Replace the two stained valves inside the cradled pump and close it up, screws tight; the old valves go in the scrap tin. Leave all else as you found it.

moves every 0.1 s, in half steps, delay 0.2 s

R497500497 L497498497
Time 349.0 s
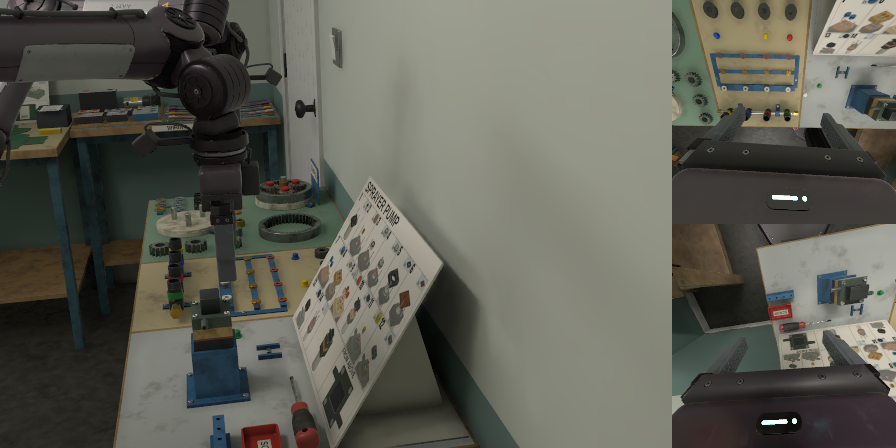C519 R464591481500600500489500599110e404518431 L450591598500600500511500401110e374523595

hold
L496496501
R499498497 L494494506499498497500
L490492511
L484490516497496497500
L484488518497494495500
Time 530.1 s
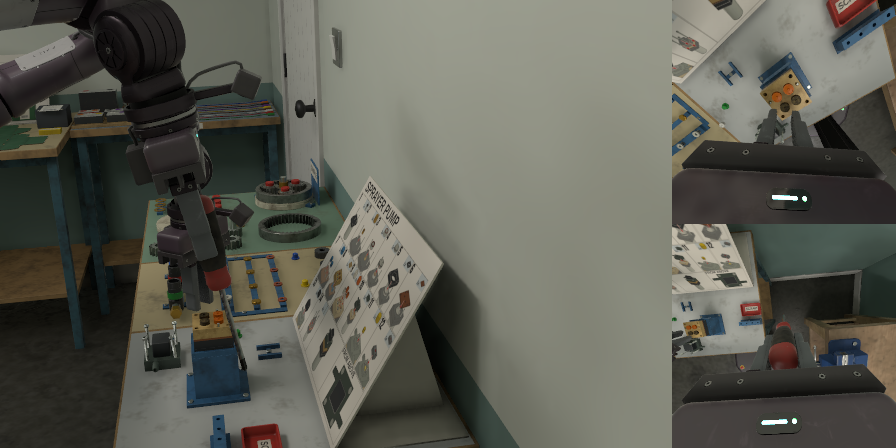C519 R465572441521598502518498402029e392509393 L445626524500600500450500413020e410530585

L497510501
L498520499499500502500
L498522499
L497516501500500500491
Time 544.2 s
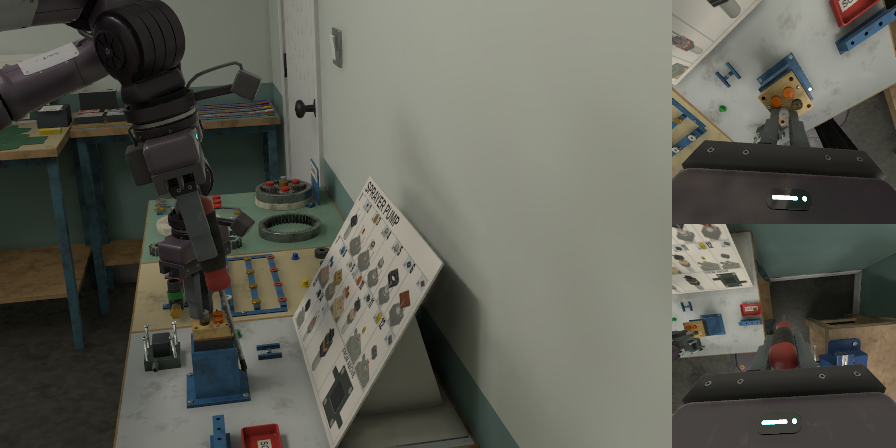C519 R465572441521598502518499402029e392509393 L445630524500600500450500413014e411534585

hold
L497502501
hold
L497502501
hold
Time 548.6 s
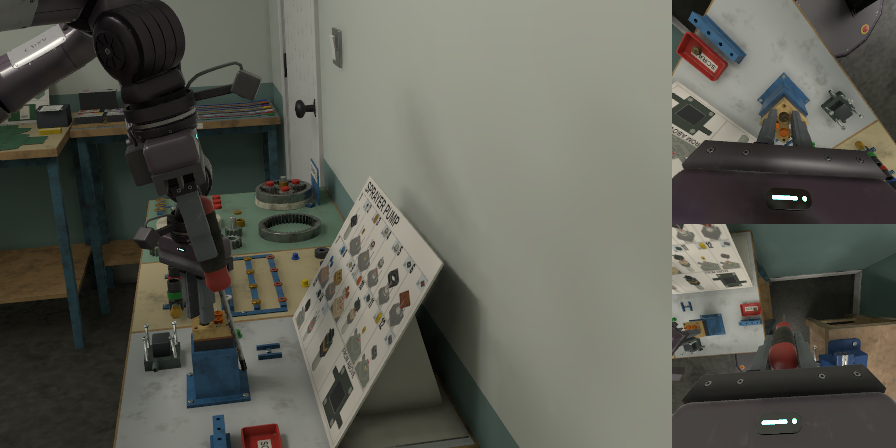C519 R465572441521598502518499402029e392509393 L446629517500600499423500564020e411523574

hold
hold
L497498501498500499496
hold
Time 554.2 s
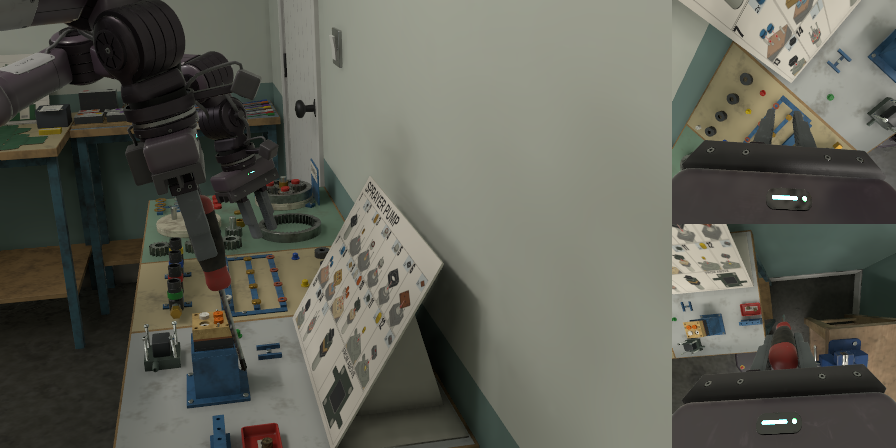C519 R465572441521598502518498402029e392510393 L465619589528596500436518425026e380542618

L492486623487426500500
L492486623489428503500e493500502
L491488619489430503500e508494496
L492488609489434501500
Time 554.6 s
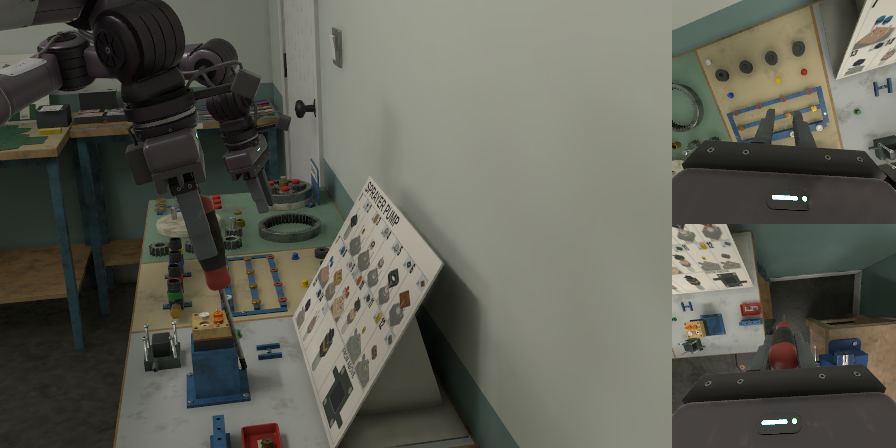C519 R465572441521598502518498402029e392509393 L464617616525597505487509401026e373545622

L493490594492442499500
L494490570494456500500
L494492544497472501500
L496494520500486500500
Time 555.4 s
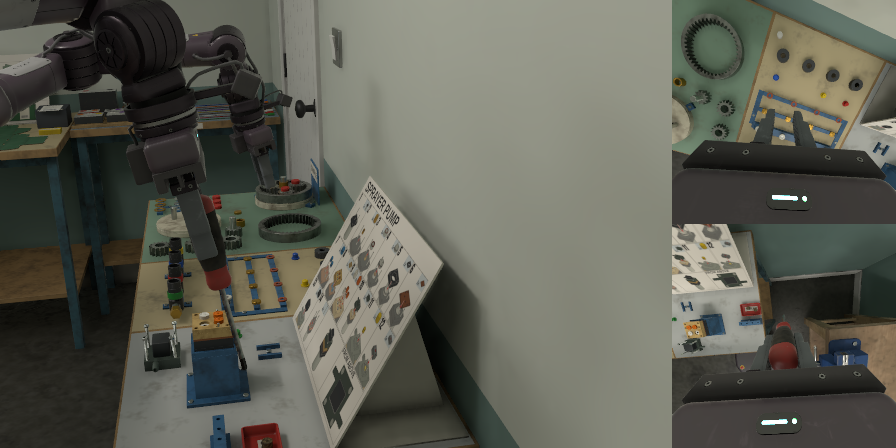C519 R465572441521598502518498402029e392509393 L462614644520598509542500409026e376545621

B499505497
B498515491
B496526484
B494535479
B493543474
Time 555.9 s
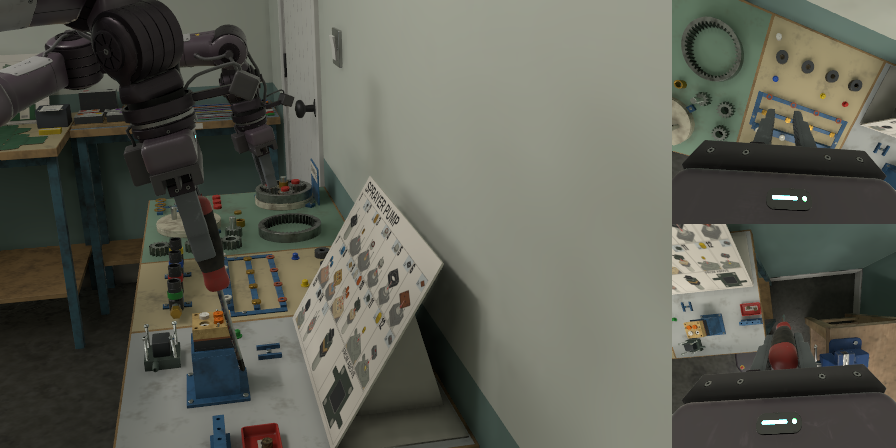C519 R464572441520598502517499401029e391509395 L463614644520598509541500409026e377545623

B493549470
B492554467
B492556465
B492557465
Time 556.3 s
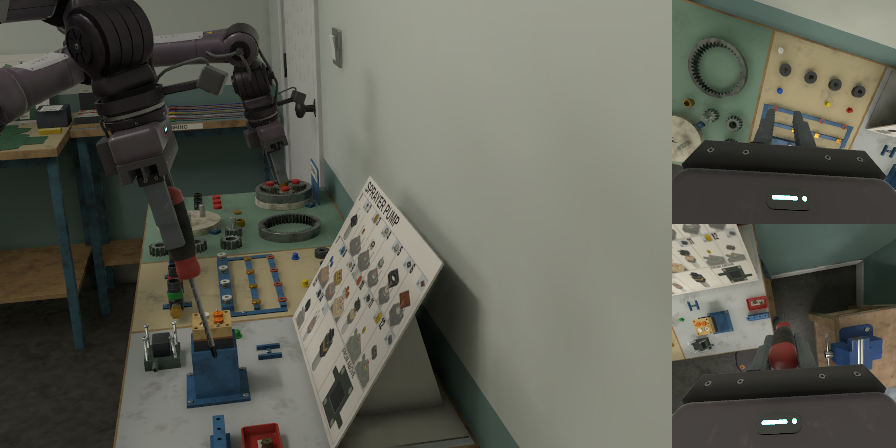C519 R454572450521598500509498400029e378509409 L469614652521597508534500406026e382545637

B492555466
B493552469
B493546472
B494540475
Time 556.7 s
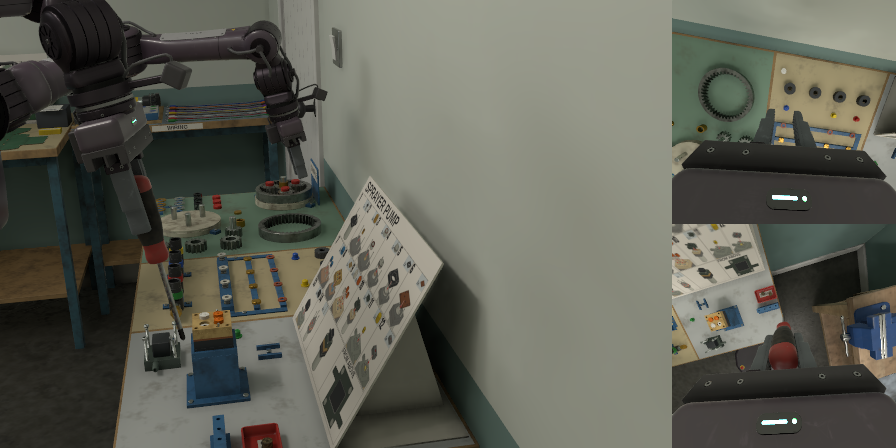C519 R444572463521598498498498400029e363509429 L480614662522598505524500403026e391545656

B495531480
B497522486
B498511493
hold
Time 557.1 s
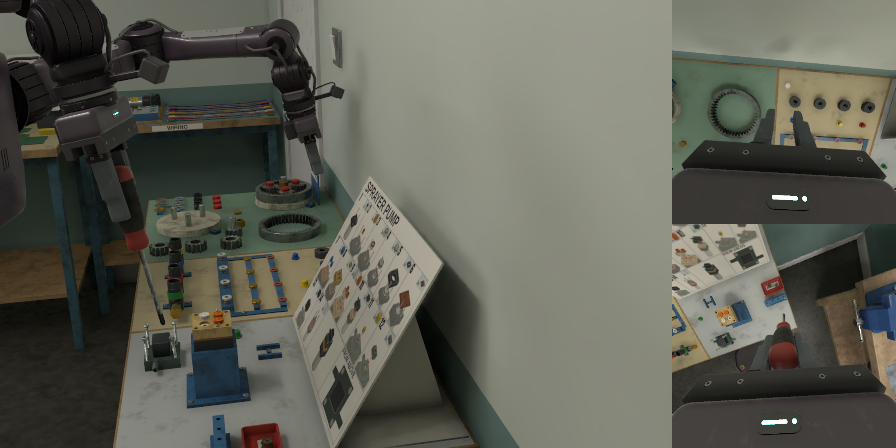C519 R437572472520598496491498400029e353510445 L487615668522598503517500401026e399545669

hold
hold
hold
hold
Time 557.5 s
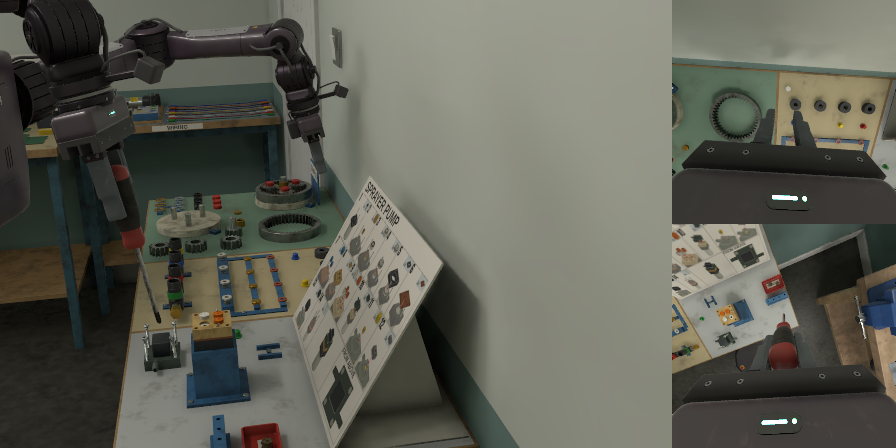C519 R435572473520598496489498401029e352510447 L489614669522598503515500401026e400545671

hold
hold
hold
hold
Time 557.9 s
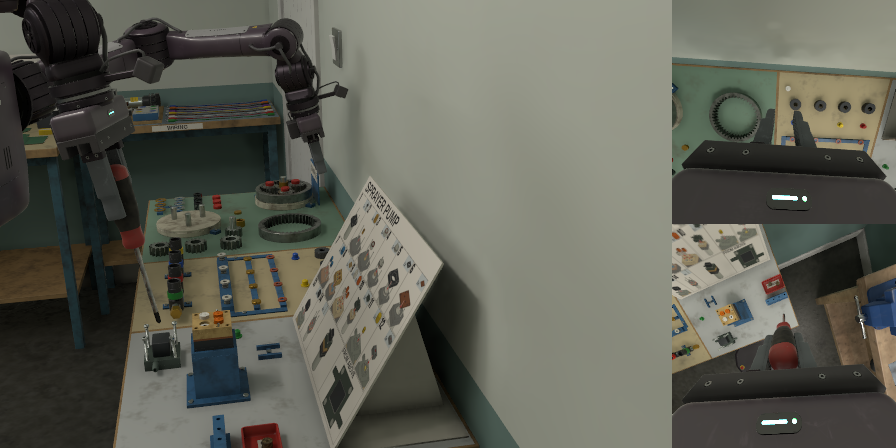C519 R435572474520598496489498401029e352509448 L489614669522598503515500401026e400545671

L510514495
L526534492
L540554488
L549570486501502498500
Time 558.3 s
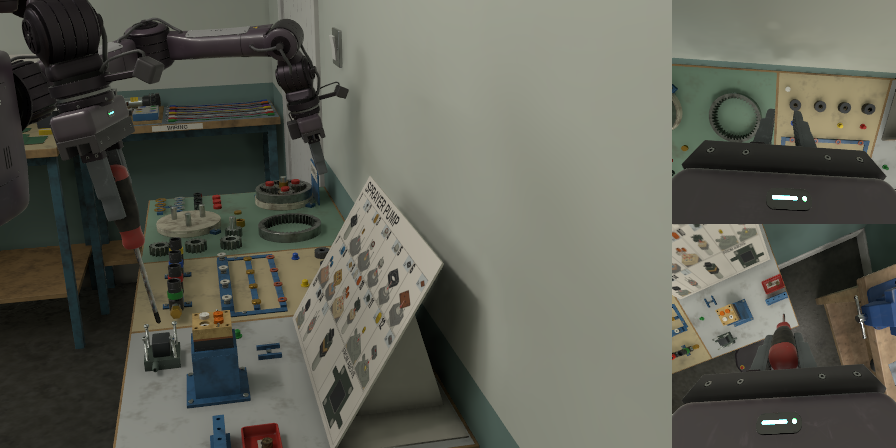C519 R435572473520598496489498401029e352509448 L490616669522597503515500401026e401545670

L533584490
L512592495
L501584498
L496570499
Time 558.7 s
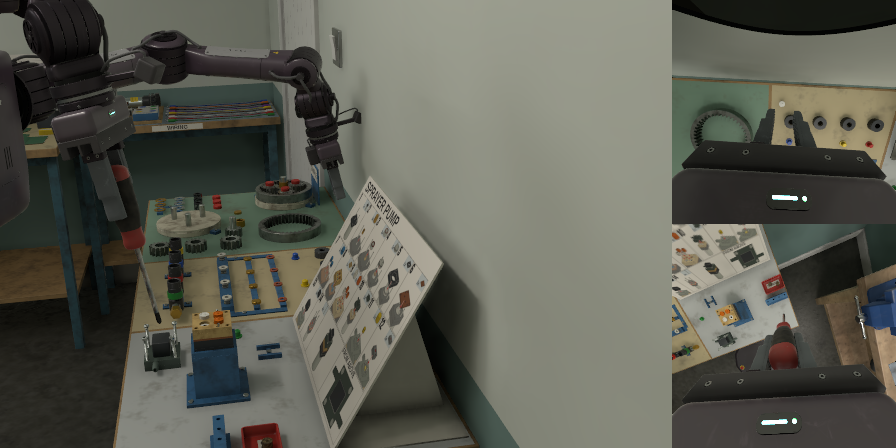C519 R435572473520598496489498401029e352509448 L499628666522597503514500401026e410551662

L496550501
L496532499
L497514497
L499502497
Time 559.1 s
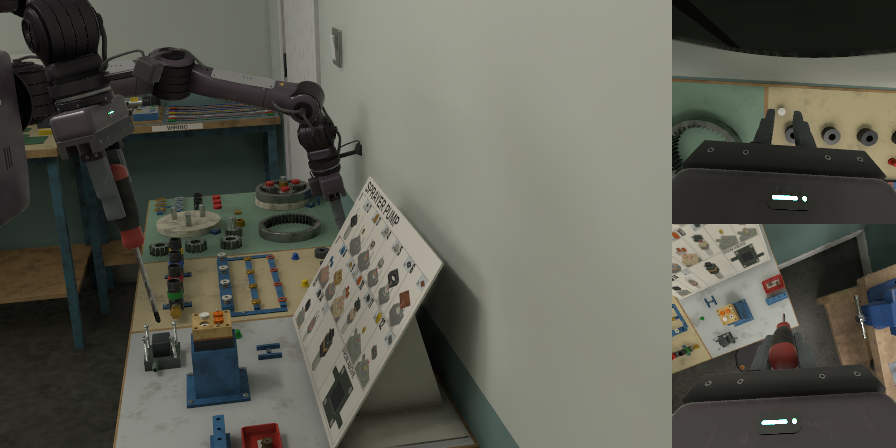C519 R435572474520598496489498401029e352509448 L500647667522597503514500401026e412558661

hold
hold
hold
hold
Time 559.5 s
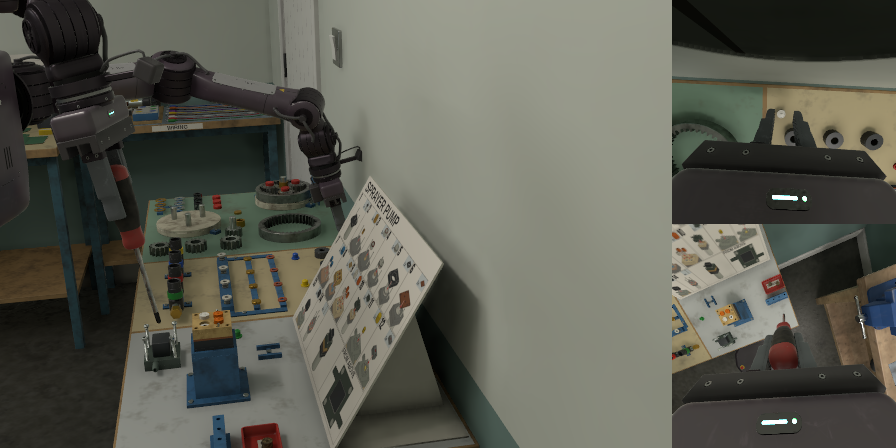C519 R435572473520598496489498401029e352509448 L500649666523597503514500401026e412559660

L496496499
L495496496
L496496494
L497496497
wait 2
L499506502
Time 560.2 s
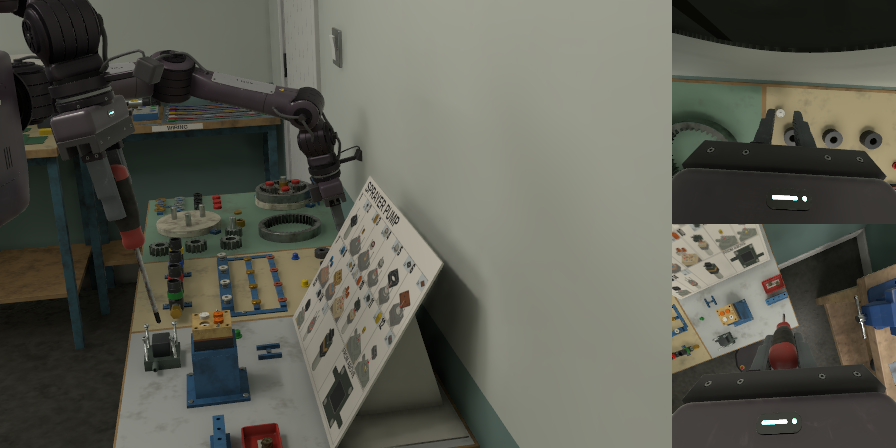C519 R435572473520598496489498401029e352509448 L500649666523597503514500401026e412559661

L500518506
L498530506499500502500
L497534503e518516476
L496532499
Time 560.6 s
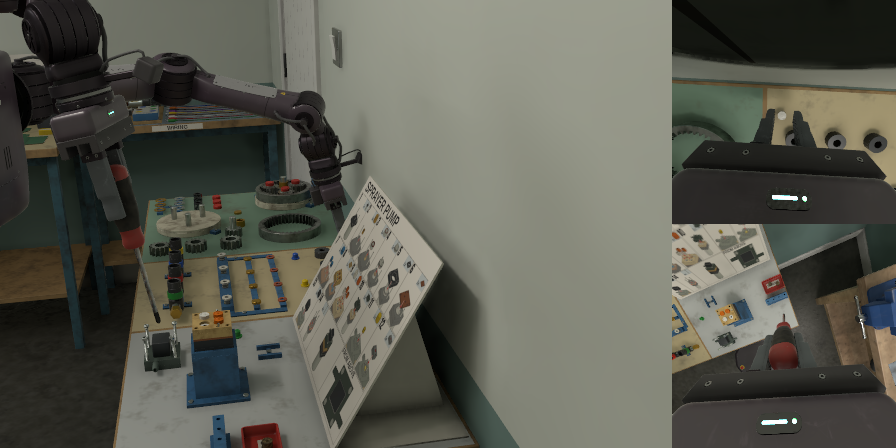C519 R435572473520598496489498401029e352509448 L500652667522597503514500401026e413560659

L496522499
L496512499
hold
hold
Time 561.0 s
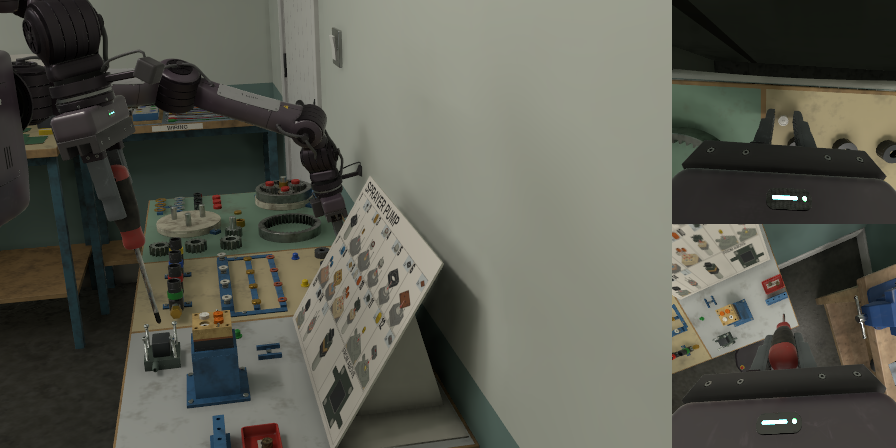C519 R435572473520598496489498401029e352509448 L500658667522598503514500401026e415563657

hold
hold
L496498499500500500486
hold
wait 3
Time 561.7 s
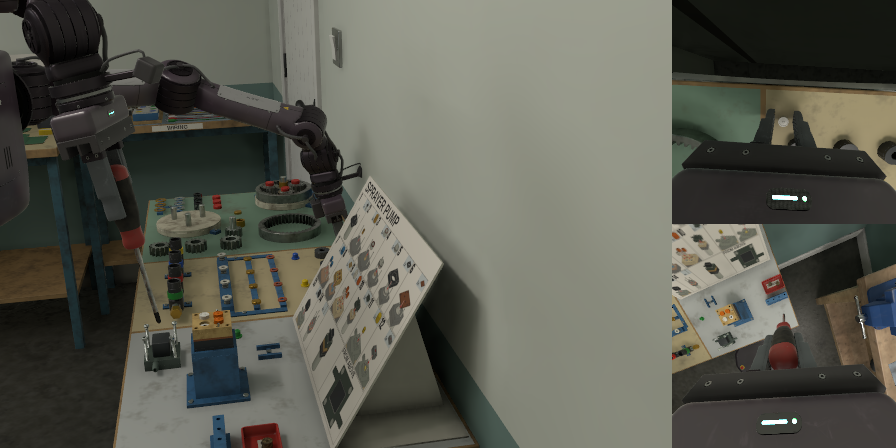C519 R435572473520598496489498401029e352509448 L500659667522598503514500401026e415564656

hold
L496482499
L496454499501500498497
L490426486502508501500
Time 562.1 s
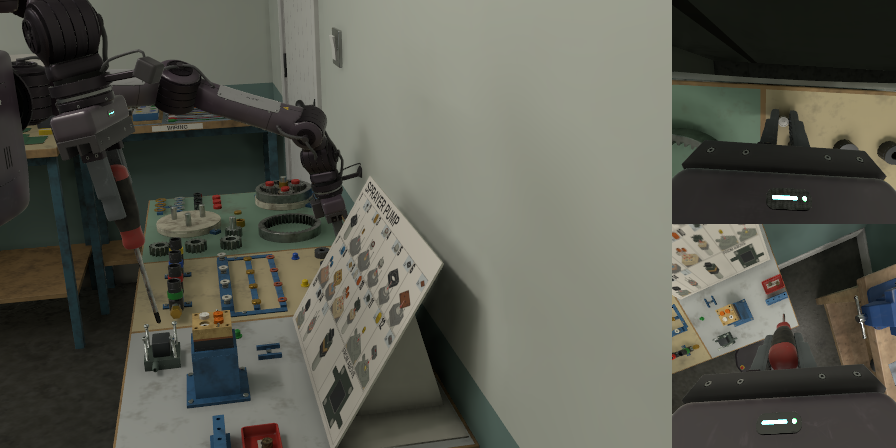C519 R435572473520598496489498401029e352509448 L500659667521598503514500401014e415564656

L478408464501522503500
L464414436503540505500
L448436412504558508500e482460517
L441458395506570508500e486466510
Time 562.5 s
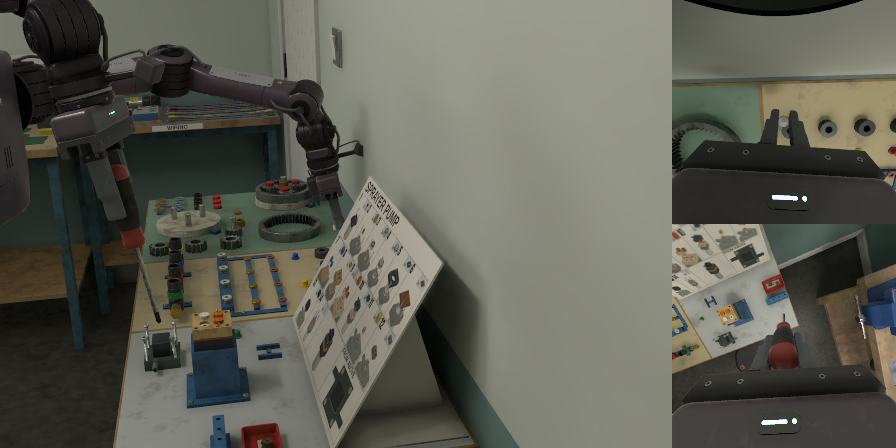C519 R435572474520598496489498401029e352509448 L498643662521598501502501400014e411556662

L439468390505572510500e496476501
L439472390505574510500e505478491
L439474390503574509500e509476486
L437474389502574507500
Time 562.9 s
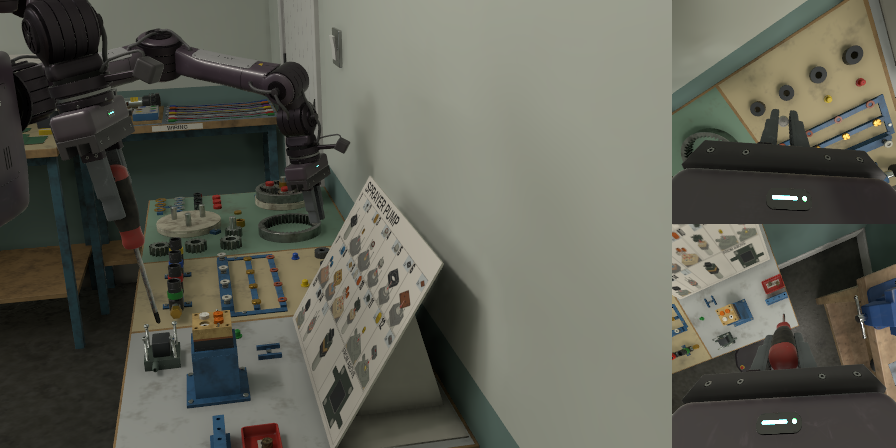C519 R435572473520598496489498401029e352509448 L485634640514599496453503412014e407549666

L437474389502574507500
L439472390500574506500
L441472391498572506500e526470460
L439472390496572505500e524456453
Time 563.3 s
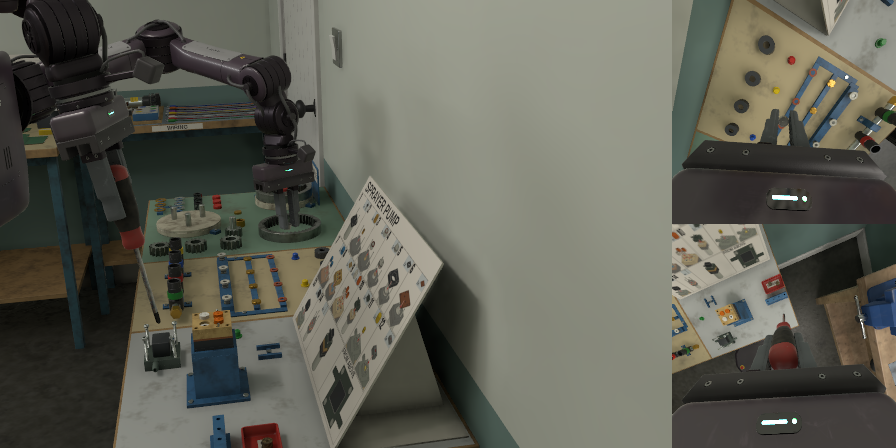C519 R435572473520598496489498401029e352509448 L472628616506600493412502452014e408544663

L438472392494572504500e524462451
L438472392494572504500e527474450
L438472392492574504500e525476447
L440472392491574503500
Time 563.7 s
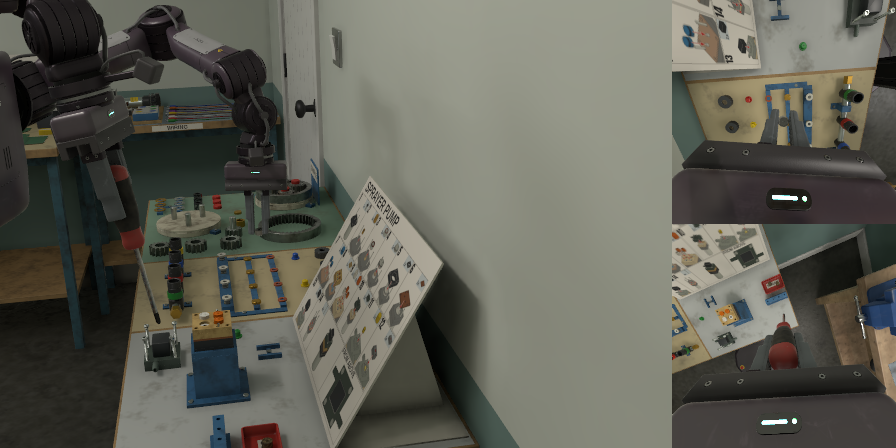C519 R435572473520598496489498401029e352509448 L459622592497599489400498505014e413537655

R497498501 L440472392489572503500
L443474398489568503500
L447476411491562503500
L458480430493550502500e511480439
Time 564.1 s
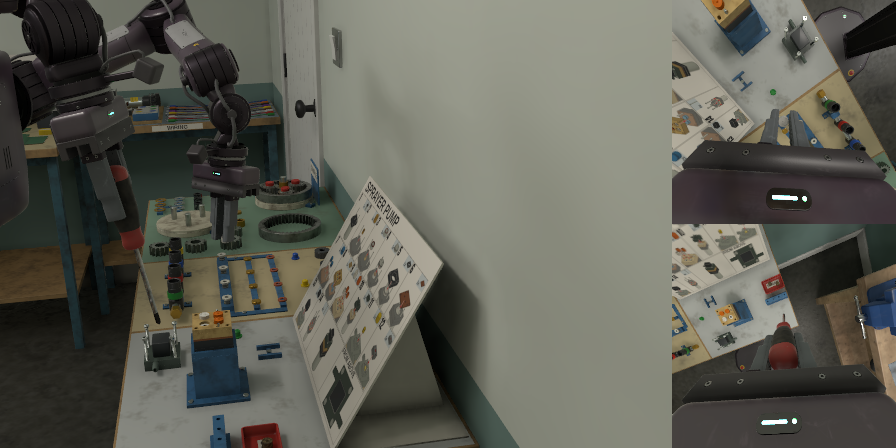C519 R435572473520598496489498401029e352509448 L446616568488598487418498558014e418532643

L470486450496534501500
L481492473496520501500
L492496491497508501500
hold
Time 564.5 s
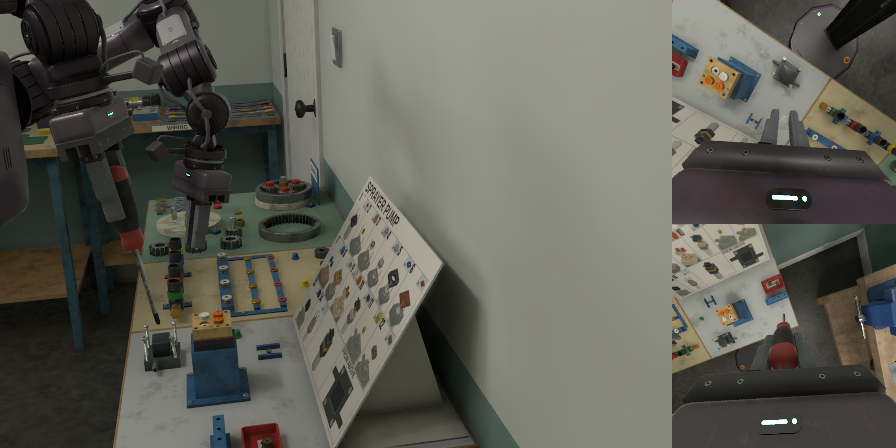C519 R435572473520598496489499401029e352509448 L438613553482598488442500582014e420528630

hold
hold
hold
hold
L499500504
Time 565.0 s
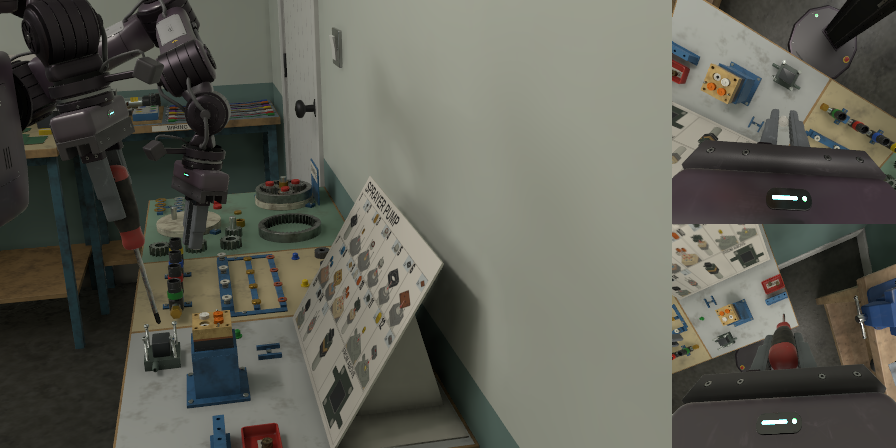C519 R435572473520598496489498401029e352509448 L438613553482598488444500583014e421528629

L498500506
hold
hold
hold
B500498502
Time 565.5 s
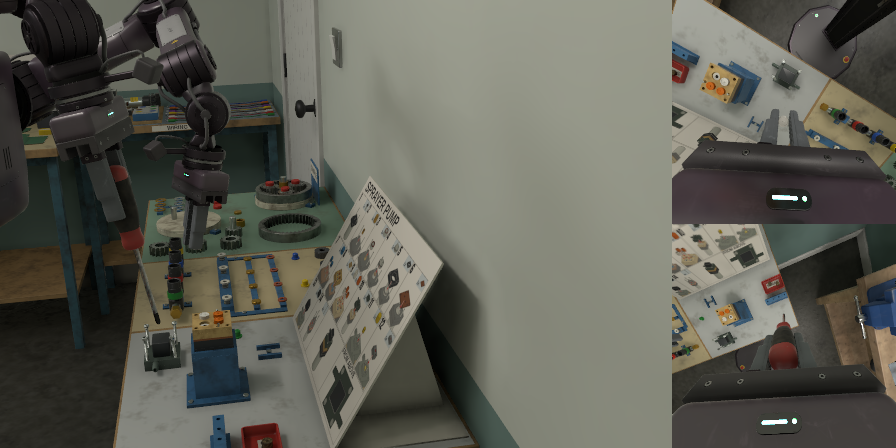C519 R435572473520598496489499401029e352509448 L438613553482597488444500583014e421528629

B502490506
B504480512
B506470518
B507461523
B509453527
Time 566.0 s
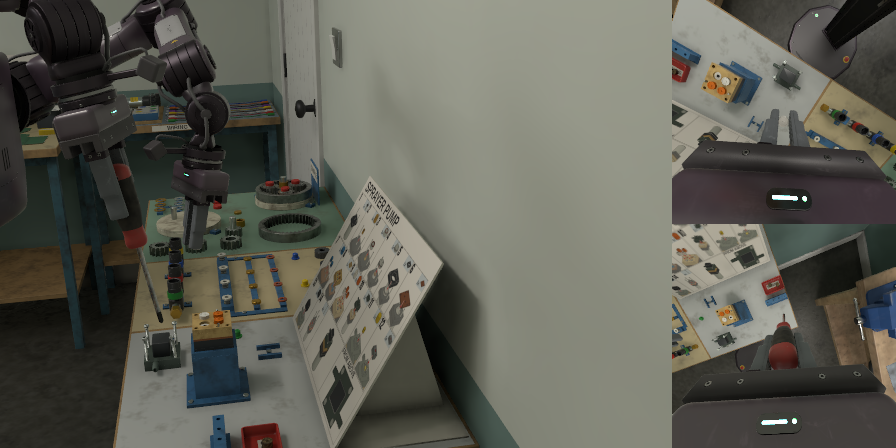C519 R437572472520598496491498400029e354509444 L438613552482597487442500581014e419528627

B510448530
B512445532
B512443534
B512444534
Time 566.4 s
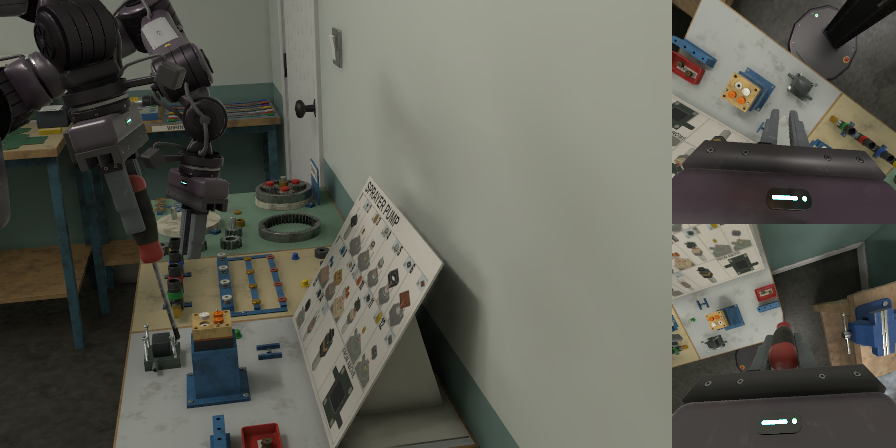C519 R444572460521598498499499400029e364509427 L439613540483597486436500577014e415528614

B511446533
B510450529
B508456526
B507464522
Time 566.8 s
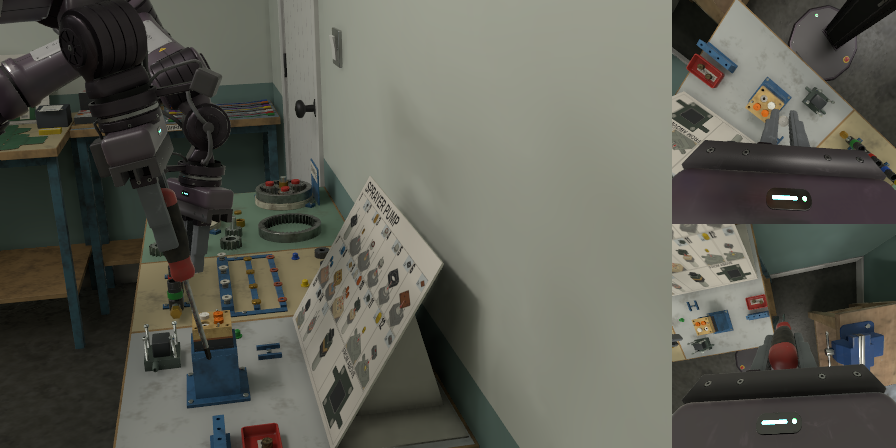C519 R456572447521598501510499400029e379509406 L443613526484598484428500570014e410528598

B505473517
B504482511
hold
hold
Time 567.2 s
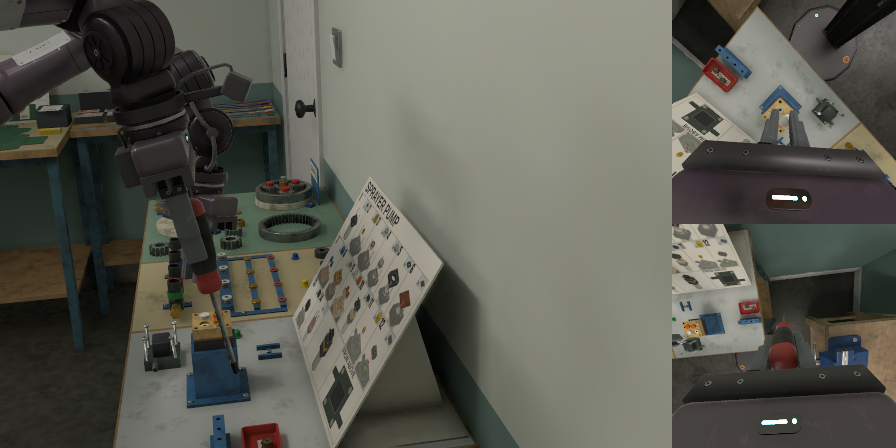C519 R464572439521598502516499401029e390509393 L445613517486598483424500564014e408528587

hold
hold
hold
hold
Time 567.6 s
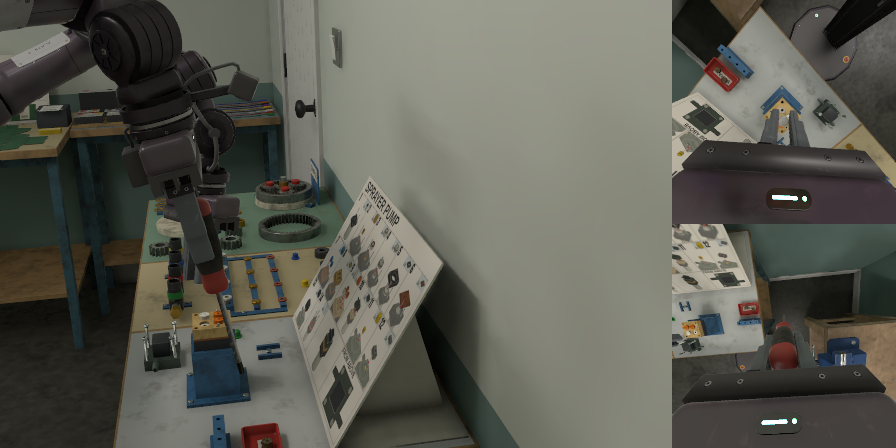C519 R465572439521598502517498402029e392509392 L445613517486597483423500564014e408528586

hold
hold
hold
L498516506
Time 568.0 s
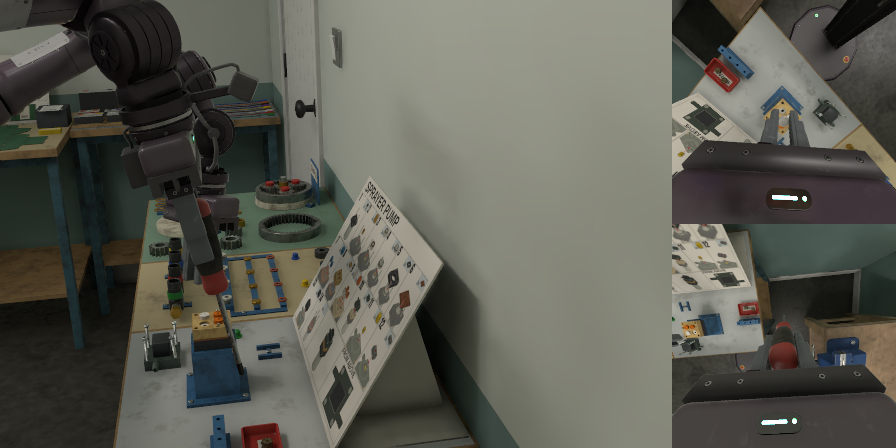C519 R465572439520598502517499401029e392509392 L446613516486598483423500564014e408528585

L500536506
L501550504
L499550502
L497542501
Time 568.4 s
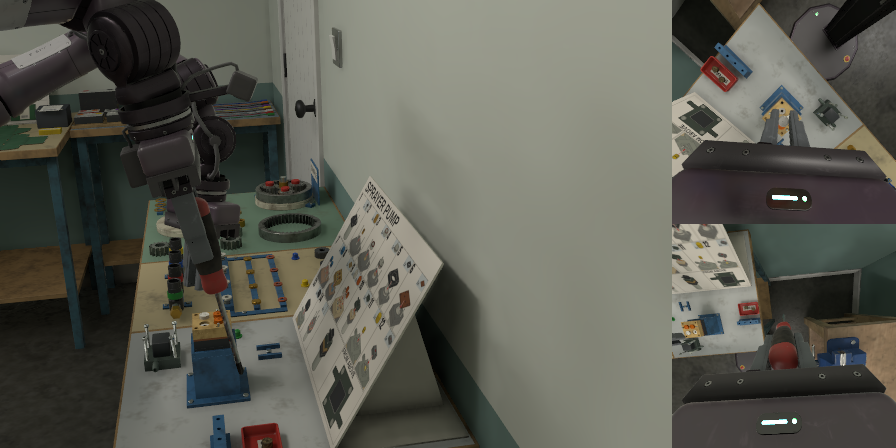C519 R464572439521598502517498401029e392509392 L446617517486598483423500564014e409530585

L497528501
L497514501
hold
hold
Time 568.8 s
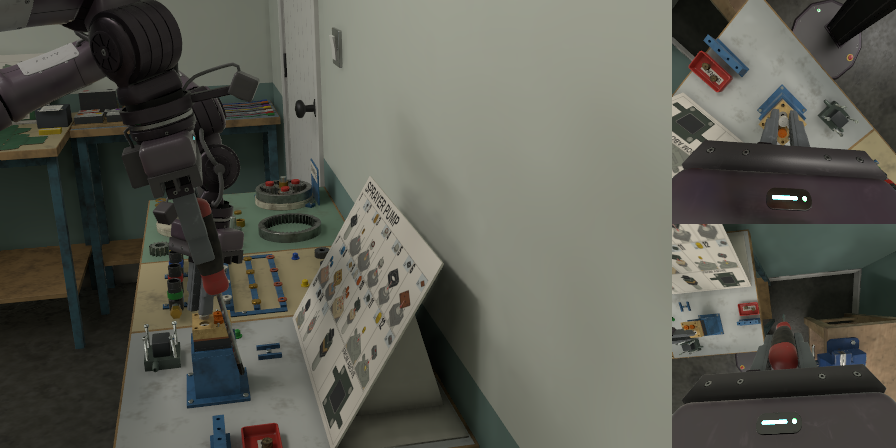C519 R465572439520598502517499401029e392509392 L446626517486597483423500564014e411535585

hold
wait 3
L496502501498500499500
L496506499497502501500
L498508499
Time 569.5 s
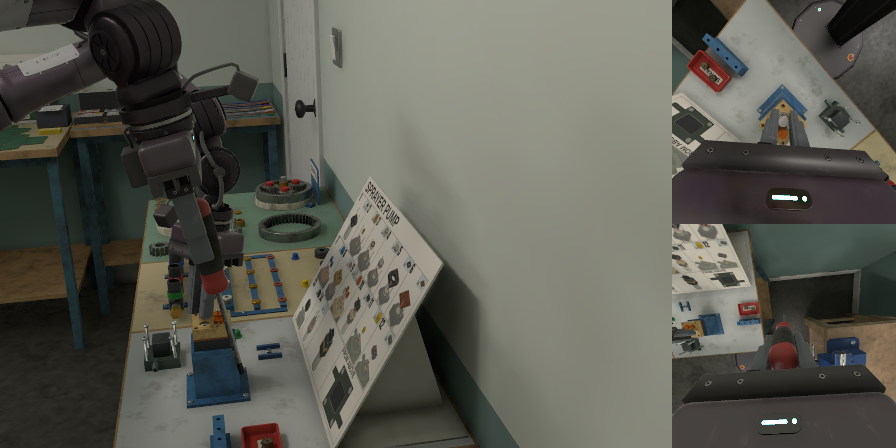C519 R465572439521598502517499401029e392509392 L446627517486597483423500564014e411535585

L497506501
L497506501
L497504501
L497502501
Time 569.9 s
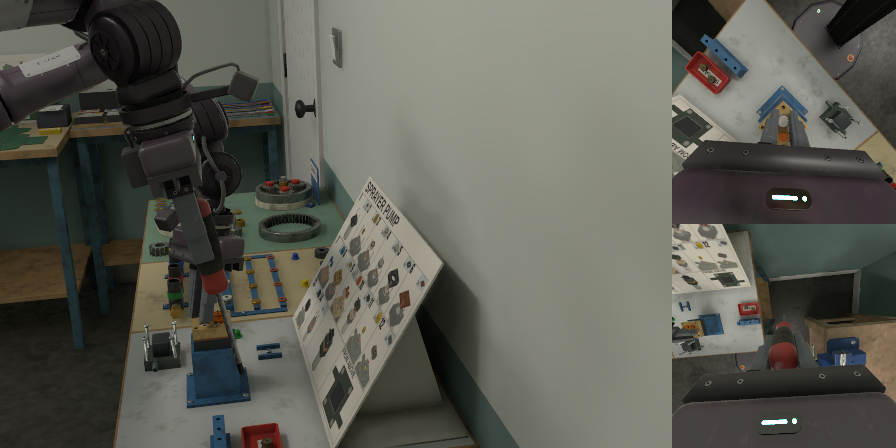C519 R465572439521598502517499401029e392509392 L446628517485597482424500565014e411536585

hold
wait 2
L498500499
L496500499
L495498503
